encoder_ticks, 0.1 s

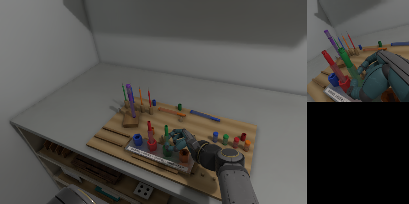R joints 98 78 71 116 -2 46 -25, 401 -16 881, -23 90 -37, 97 24 -4, 6, tips 15 25 91, 15 50 92, 5 37 53. Torso joints 492. Base. Camera 23 -215 1354, 69 42 -59, 46 -89 -9
3163,2933,2858,3370,2026,2576,1765,6,15,25,91,15,50,92,5,37,53,492,0,0,2048

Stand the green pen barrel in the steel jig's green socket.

3163,2934,2858,3370,2026,2576,1765,11,14,21,91,15,55,92,5,37,53,492,0,0,2048
